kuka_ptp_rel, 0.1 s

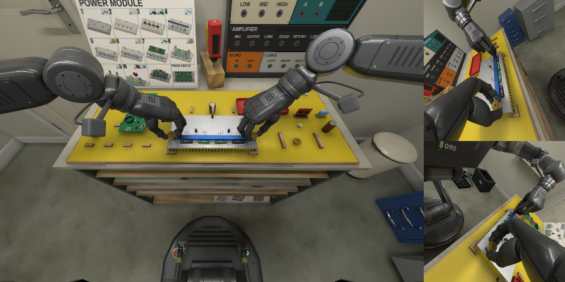R joints 133 48 -118 111 140 -58 -62, 416 -122 76, 0 0 -100, -28 96 0, 17, tips 15 30 125, 23 62 125, 6 63 126, -10 41 58, -21 40 53. L joints 126 57 -106 124 108 -49 -10, 416 119 76, 1 0 -100, -29 96 0, 16, tips 16 -31 125, 23 -62 125, 6 -63 125, -9 -40 59, -21 -40 54. Torso joints 149. Base. Head 0 45. Camera 179 0 410, 54 0 -84, 0 -100 0

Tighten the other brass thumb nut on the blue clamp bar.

R: PTP_REL {A1 3.41, A2 0.90, A3 -3.33, A4 3.60, A5 -5.01, A6 5.61, A7 11.15}
R: GRIP(2.0)
R: SET_ring({ring_x 0.1, ring_y 0.9, ring_z -1.1})
L: PTP_REL {A1 -3.20, A2 -1.69, A3 3.13, A4 -3.47, A5 4.39, A6 -4.61, A7 -10.55}
L: GRIP(1.4)
L: SET_little({little_x -0.3, little_y -0.8, little_z -1.1})
